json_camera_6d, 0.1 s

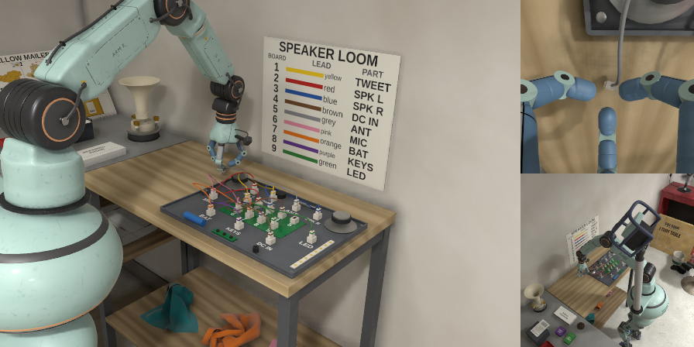R -110 -20 1513, -7 89 44, -95 8 -31, 25, tips 0 -20 132, 18 10 132, -17 10 132. Base. Camera 603, 2 -92 -39
{"arm": {"position": [-0.110, -0.020, 1.513], "rotation": [0.311, 0.441, -0.842, -0.948, 0.076, -0.310], "gripper": 0.025, "thumb": [0.000, -0.020, 0.132], "index": [0.018, 0.010, 0.132], "middle": [-0.017, 0.010, 0.132]}, "base": [0.000, 0.000, 0.000]}

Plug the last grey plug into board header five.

{"arm": {"position": [-0.111, -0.018, 1.514], "rotation": [0.253, 0.438, -0.863, -0.965, 0.054, -0.256], "gripper": 0.025, "thumb": [0.000, -0.020, 0.132], "index": [0.018, 0.010, 0.132], "middle": [-0.017, 0.009, 0.132]}, "base": [0.000, 0.000, 0.000]}
